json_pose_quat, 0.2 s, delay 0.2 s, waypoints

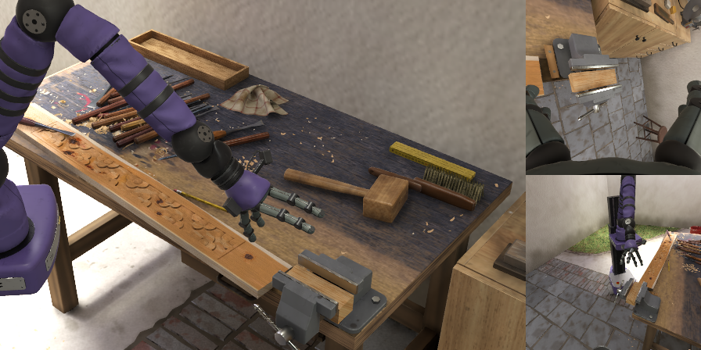R 649 -161 236, 68 -18 -71, 46 -65 61, 126, tips 19 -101 127, 18 101 129, -18 101 129, -18 -101 130. Camera 488 -1340 1204, 8 81 -58, 100 -9 1
{"arm": {"position": [0.649, -0.161, 0.236], "rotation": [0.231, 0.856, 0.348, 0.304], "gripper": 0.126, "thumb": [0.019, -0.101, 0.127], "index": [0.018, 0.101, 0.129], "middle": [-0.018, 0.101, 0.129], "ring": [-0.018, -0.101, 0.130]}}

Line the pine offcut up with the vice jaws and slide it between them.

{"arm": {"position": [0.650, -0.158, 0.236], "rotation": [0.229, 0.855, 0.352, 0.304], "thumb": [0.019, -0.102, 0.127], "index": [0.018, 0.103, 0.128], "middle": [-0.018, 0.102, 0.128], "ring": [-0.018, -0.102, 0.128]}}
